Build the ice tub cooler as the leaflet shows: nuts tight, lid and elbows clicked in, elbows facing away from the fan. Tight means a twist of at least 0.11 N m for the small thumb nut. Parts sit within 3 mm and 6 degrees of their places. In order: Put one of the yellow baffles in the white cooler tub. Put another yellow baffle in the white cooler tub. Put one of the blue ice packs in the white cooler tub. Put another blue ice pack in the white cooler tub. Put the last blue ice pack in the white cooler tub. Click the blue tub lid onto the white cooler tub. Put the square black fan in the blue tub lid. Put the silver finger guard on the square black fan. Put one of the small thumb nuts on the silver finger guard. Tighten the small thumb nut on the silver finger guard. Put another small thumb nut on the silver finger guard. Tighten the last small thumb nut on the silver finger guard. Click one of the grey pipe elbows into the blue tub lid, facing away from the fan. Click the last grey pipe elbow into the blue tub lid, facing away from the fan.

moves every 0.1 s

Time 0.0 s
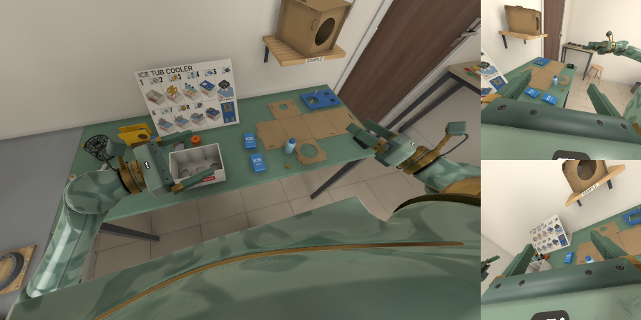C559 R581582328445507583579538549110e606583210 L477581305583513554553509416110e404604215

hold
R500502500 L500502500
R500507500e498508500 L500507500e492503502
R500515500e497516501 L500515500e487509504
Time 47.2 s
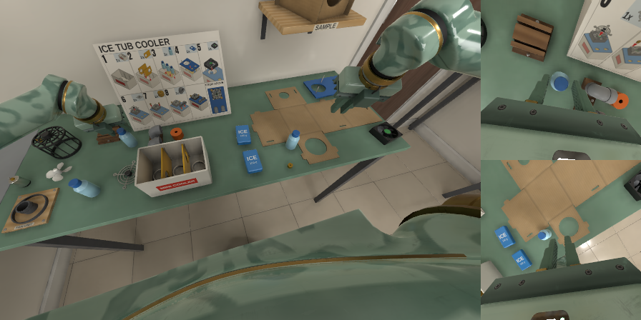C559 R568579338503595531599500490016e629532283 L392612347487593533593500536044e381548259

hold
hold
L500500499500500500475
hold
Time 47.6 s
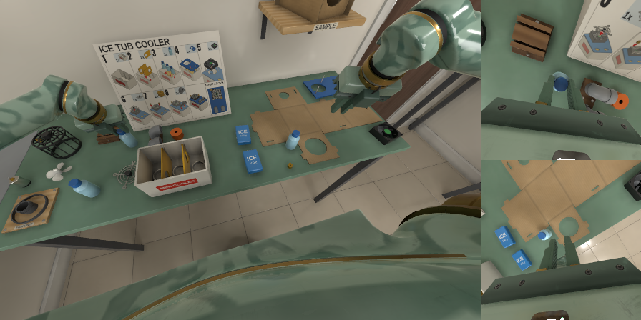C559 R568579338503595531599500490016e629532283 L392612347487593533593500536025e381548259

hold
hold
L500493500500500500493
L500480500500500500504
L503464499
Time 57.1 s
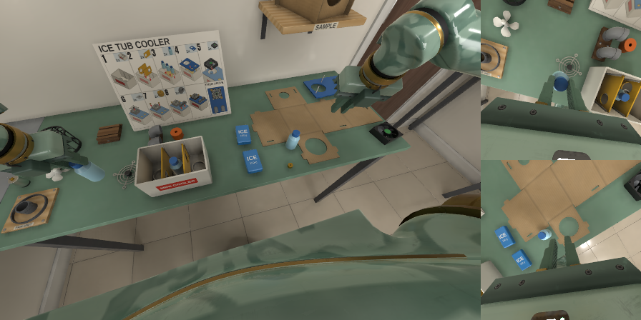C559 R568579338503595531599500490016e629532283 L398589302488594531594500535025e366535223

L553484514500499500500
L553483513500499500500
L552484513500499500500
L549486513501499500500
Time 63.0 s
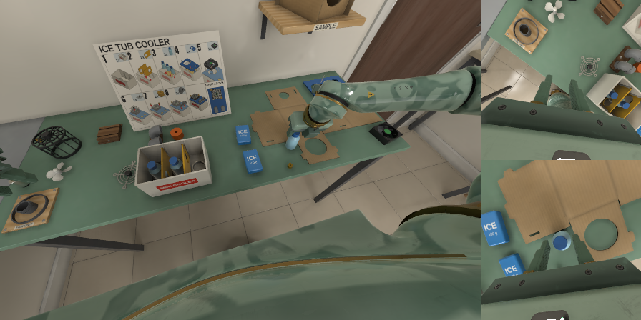C559 R550612344497594533600500510045e616537301 L384579281480595523576500565034e366534202

hold
hold
R500499500
R499492500
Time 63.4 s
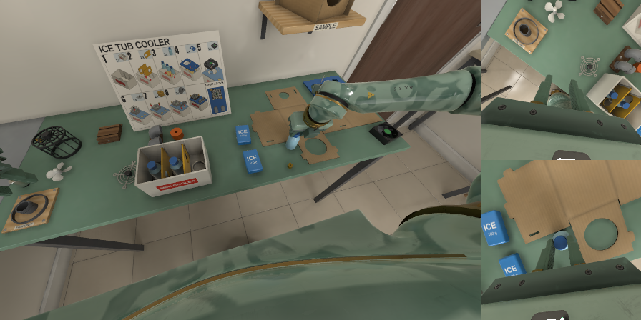C559 R550612344497594533600500510025e616537301 L384579281480595523576500565034e366534202

R497478499500500500493
R487467496500499500504
R472461491500497500500
R458465488500496499500
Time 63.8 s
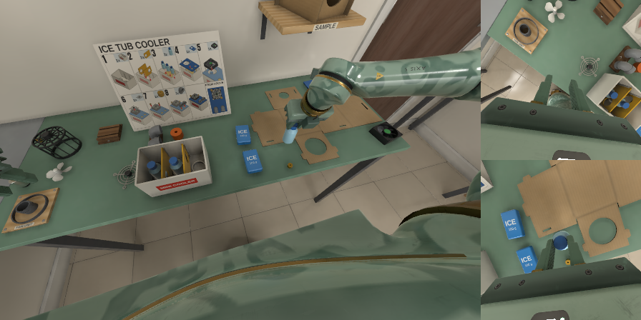C559 R542598342496594533599500513025e614533303 L384579281480595523576500565034e366534202

R449476486500495499500e464484531 L499500500
R444484484500494500500e457485532
R442486483500494501500
R442486483500494501500
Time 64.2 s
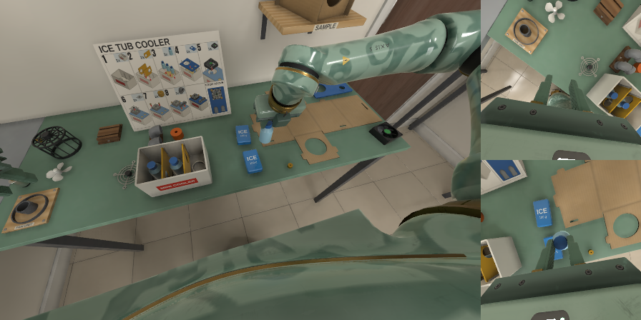C559 R518591335494594533598499521025e596527316 L384579281480595523576500565034e366534202

R443487483500494500500
R443487484500494500500
R442486484501494501500
R443486483501493501500
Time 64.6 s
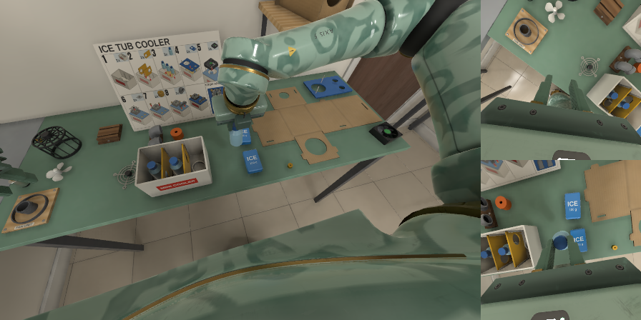C559 R494586328491594533596499529025e572524324 L384579281480595523576500565034e366534202

R443486483500493501500
R443486484500494500500
R443487484500494500500
R453494486501495501500
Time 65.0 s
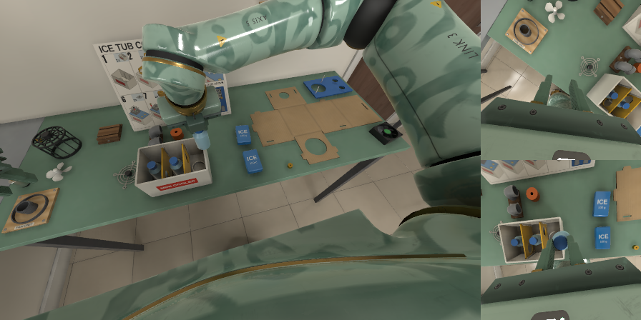C559 R470581320489594532593498538025e548521324 L384579281480595523576500565034e366534202

R469506491501497501500
R484511496500498501500
R494507499
hold
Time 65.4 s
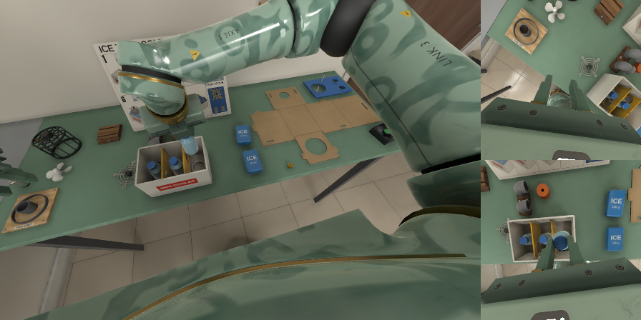C559 R463584318487594532592499540025e539523322 L384579281480595523576500565034e366534202

hold
R502513499
R502528498
R502535497
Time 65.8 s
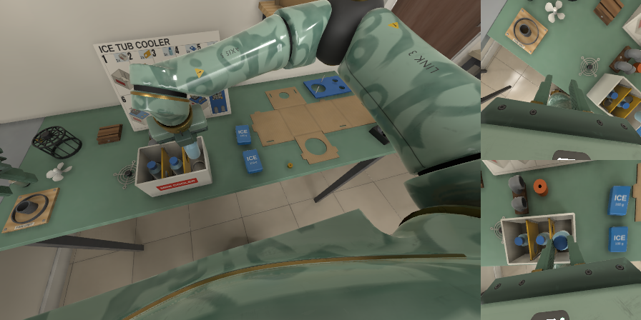C559 R464592318487594532592499540025e539526323 L384579281480595523576500565034e366534202

R501533496
R501533497
R501531499
R500525500
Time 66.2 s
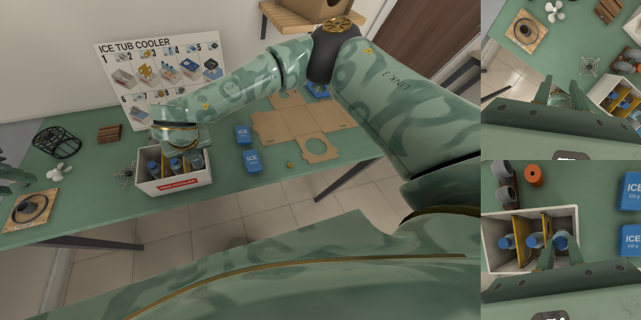C559 R464606317487594532592499540025e538535323 L384579281480595523576500565034e366534202

R500518500
R500513499
R501510499
hold
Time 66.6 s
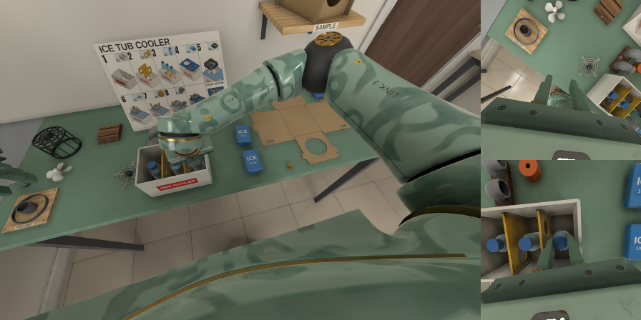C559 R464611317487594532592499540025e537540323 L384579281480595523576500565034e366534202

R501501500500500499500
hold
hold
R501501500500500500510
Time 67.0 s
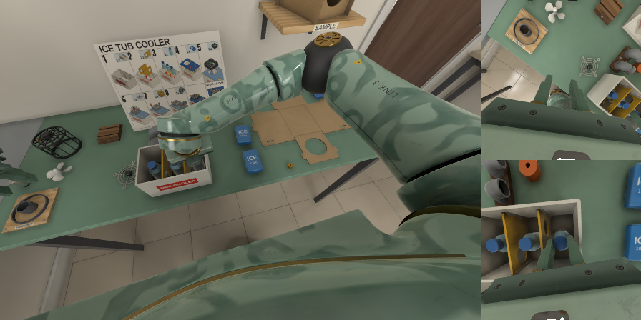C559 R464611317487594532592499540025e537540323 L384579281480595523576500565034e366534202

R501500500500500500509
hold
hold
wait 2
R501484500
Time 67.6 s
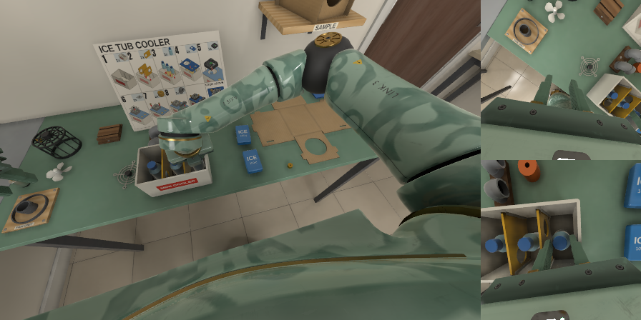C559 R464611317487594532592499540034e537540323 L384579281480595523576500565034e366534202

R505468500499501500500
R517458502498502499500
R531456505497503499500
R546465508496505499500
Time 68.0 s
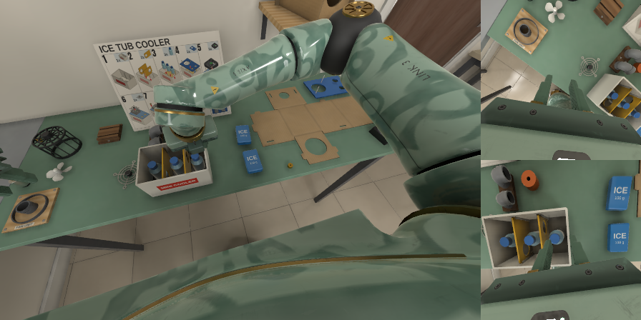C559 R471595319489595530593499537034e545530325 L384579281480595523576500565034e366534202

R557478509495506499500
R562486510494507499500
R563488510494507498500
R563489510494507498500
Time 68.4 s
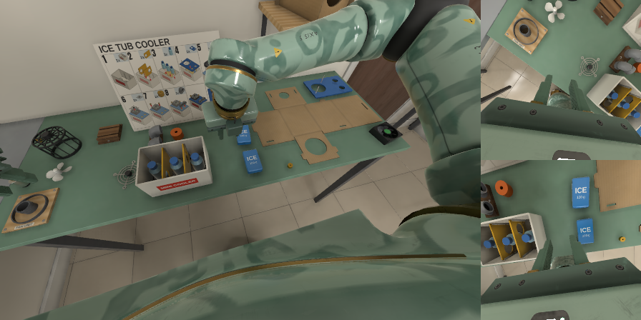C559 R495588323492597523596501529034e570525325 L384579281480595523576500565034e366534202

R563489509494507498500e562494483
R563490509494507498500e561493477
R563489510494507498500
R563489510494507498500
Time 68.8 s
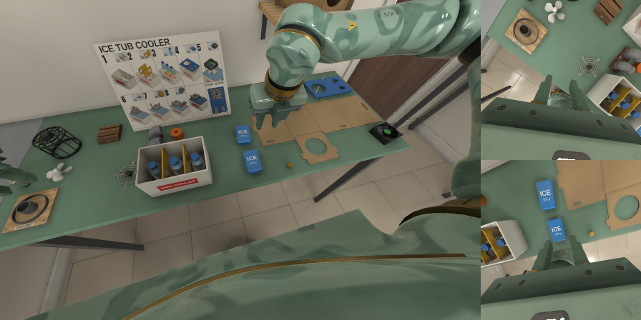C559 R521583328495599515598502519034e596524316 L384580282480595523576500565034e366534202

R564490510494507498500
R563489510494507498500
R563489510494507498500
R563489510494507498500
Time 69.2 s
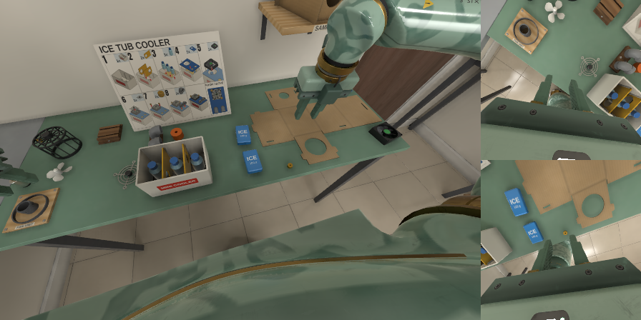C559 R547578332498600507600502509034e616525301 L384580282480595523576500565034e366534202

R560491509494507498500
R545502507495505498500
R528513504497503498500
R514512502
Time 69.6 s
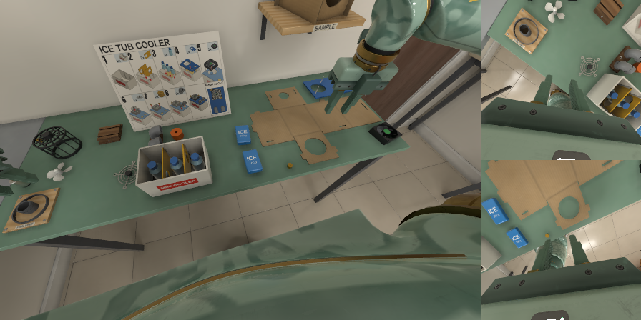C559 R566579335499600500600501502034e624529291 L384580282480595523576500565034e366534202

hold
hold
hold
B501498500
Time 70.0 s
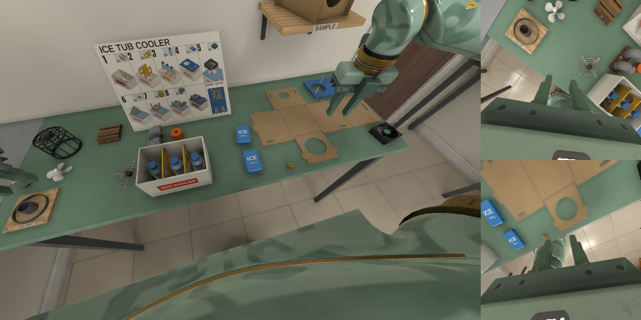C559 R567580335500600500600500502034e624529290 L384580282480595523576500565034e366534202

B504491500
B509481500
B514472500
B519463500
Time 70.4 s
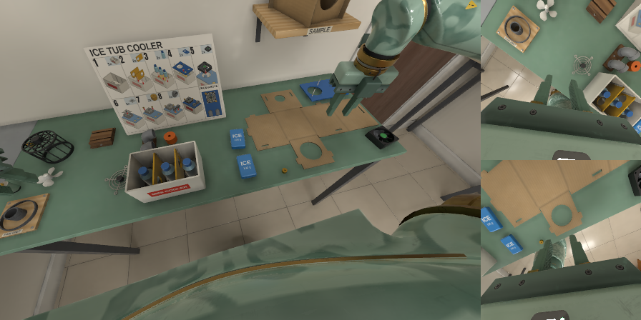C559 R567580335500600500600500502034e623529289 L384580282480595523576500565034e364534201

B522455501
B525449501
B527445501
B529442500
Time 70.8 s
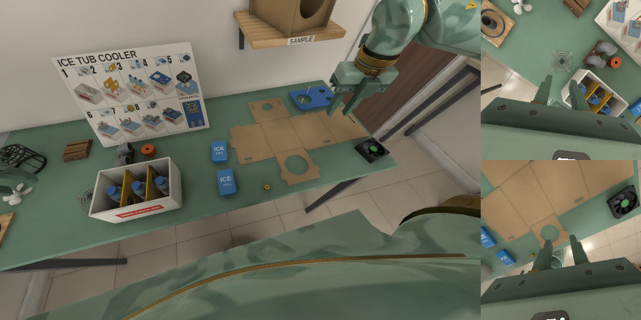C559 R567580335500600500600500502034e622529288 L384580282480595523576500565034e363534200

B529441500
B529442500
B527445501
B525449501
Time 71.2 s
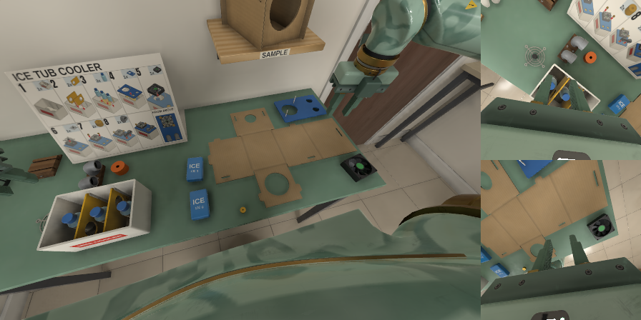C559 R567580335500600500600500502034e622529288 L384580281480595523576500565034e363534200

B522455501
B519463500
B514471500
B510480500
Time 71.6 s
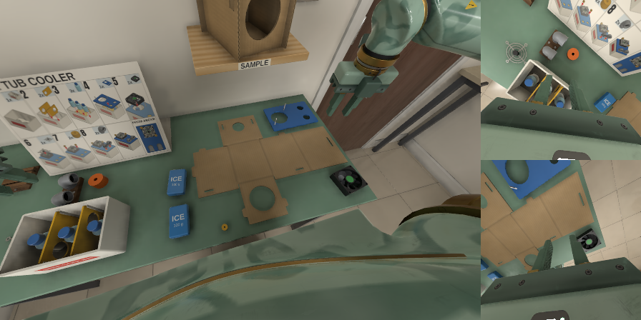C559 R567580335500600500600500502034e623529289 L384580281480595523576500565034e364534201

B505490500
hold
hold
hold
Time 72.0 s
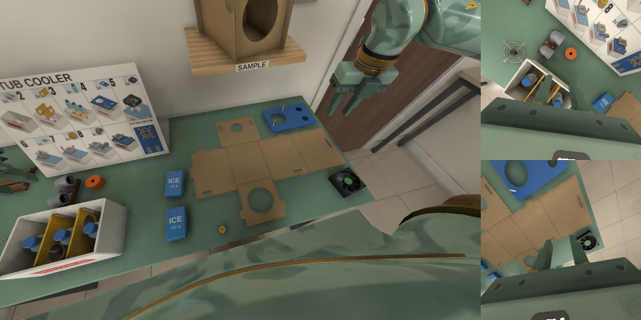C559 R567580335500600500600500502034e625529291 L384580282480595523576500565034e366534203

hold
R500509510500500500540
R499519520500500500540
R498527529500500500540
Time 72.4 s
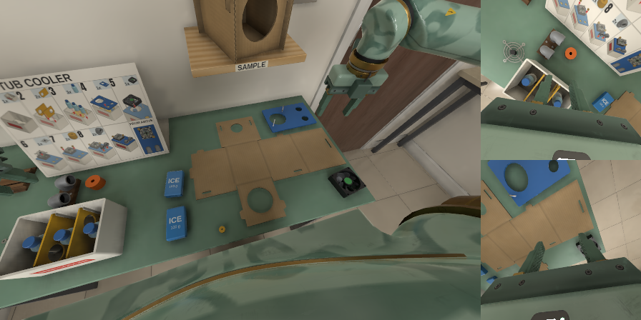C559 R567584340500600500600500502067e623529293 L384580282480595523576500565034e366534202

R498531534500500500519
R497533536
R496533537501499500500
R494531539
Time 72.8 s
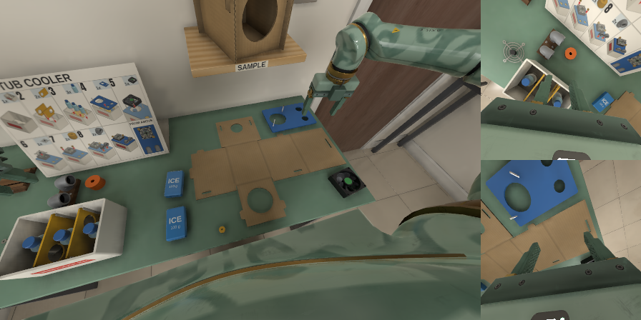C559 R565599356500600499600500502086e615532302 L384580282480595523576500565034e366534202

R492529539
R490528540
R488525540
R488520534500499500500
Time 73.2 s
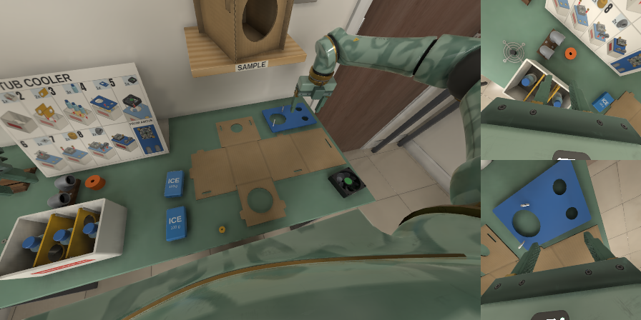C559 R561611373500600499600500502086e602537313 L384580282480595523576500565034e366534202

R489515526
R494508514501500500500
R498502505
hold
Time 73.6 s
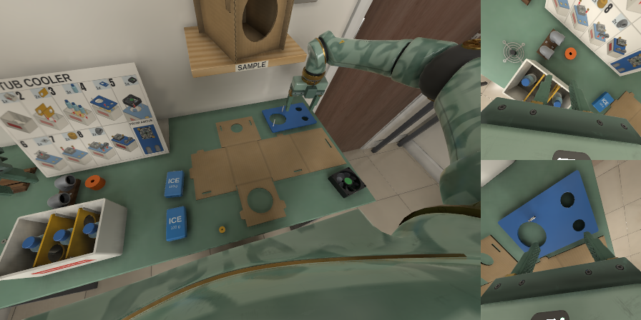C559 R558614378500600499600500503086e594540318 L384580282480595523576500565034e366534202

hold
R498510502
R498521503
R499526502
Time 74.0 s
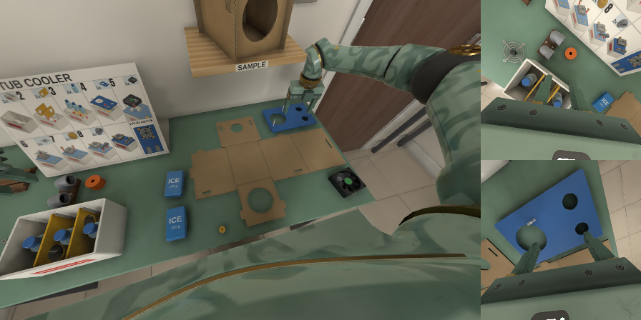C559 R558620379500600500600500503086e592542318 L384580282480595523576500565034e366534202

R500525501
R500524500
R500521500
R500512500
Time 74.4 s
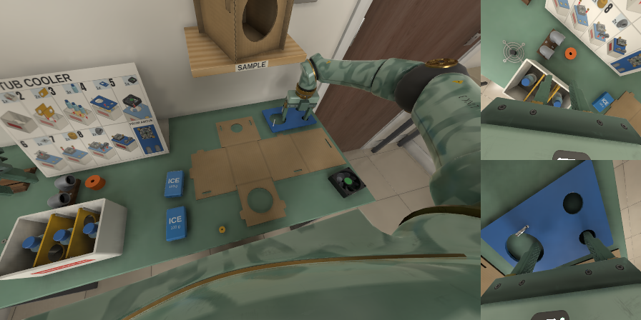C559 R558629379500600500600500503086e589548319 L384580282480595523576500565034e366534202

hold
hold
hold
R500500499501500500460
R500500499500500500460
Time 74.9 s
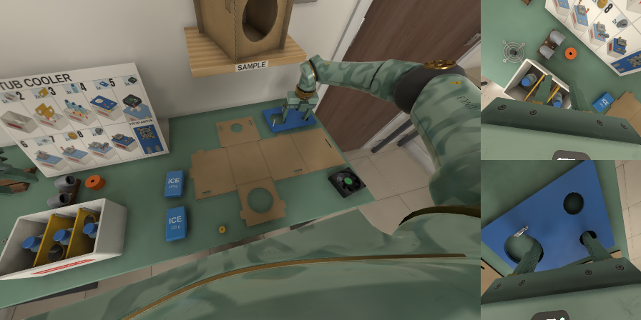C559 R558630379500600500600500503073e590548319 L384580282480595523576500565034e366534202

R500500499500500500460
R500500500500500500490
R501491499500500500490
R502477497500500500490
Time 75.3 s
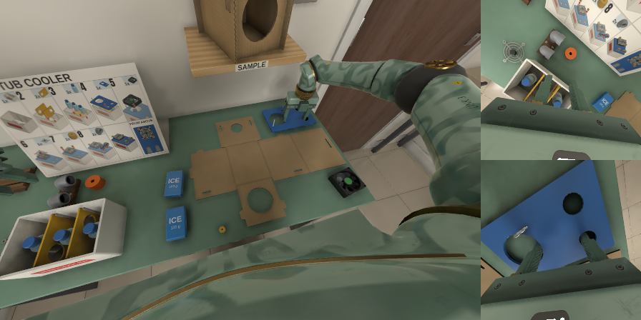C559 R558629379500600500600500503073e590548319 L384580282480595523576500565034e366534202

R505466485
R510463466500500501500
R513468451e547477472
R514474444
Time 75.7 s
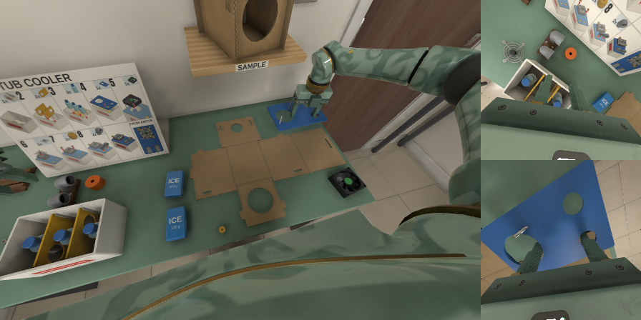C559 R562615367500600501600500503073e605539311 L384580282480595523576500565034e366534202

R513479441499501500500
R510480439
R502481438
R491482440
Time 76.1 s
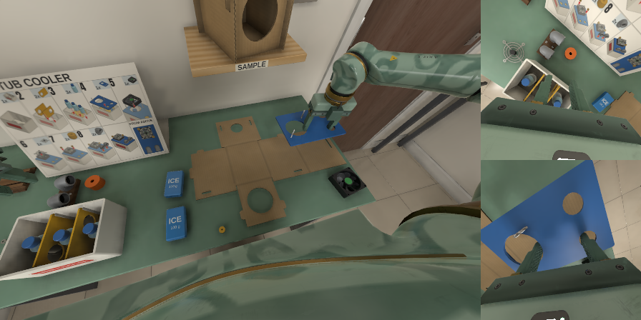C559 R566606342500600501600500502073e621535296 L384579281480595523576500565034e366534202

R477484445499501500500
R462487453
R450491463499500501500e479496526
R443495472499500501500e468495538
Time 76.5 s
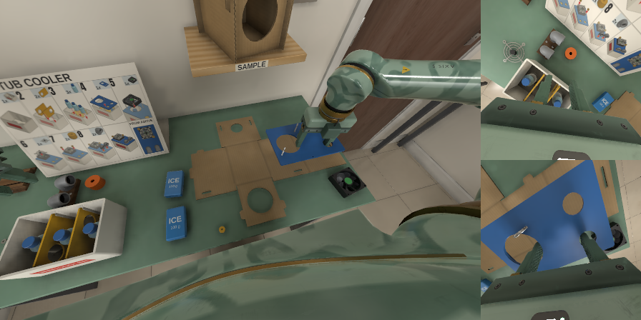C559 R552601322501600501600499501073e619534298 L384580282480595523576500565034e366534202

R439497478e457497544
R438498480e448500544
R437498482e442501541
R437498482
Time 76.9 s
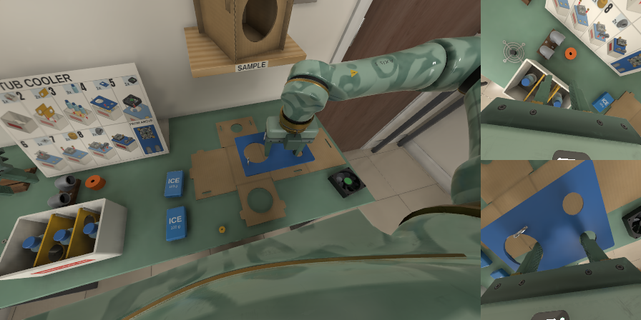C559 R527600314501600501600499501073e598534316 L384580282480595523576500565034e366534202

R436498482
R436498482
R437498481
R437498482500501502500
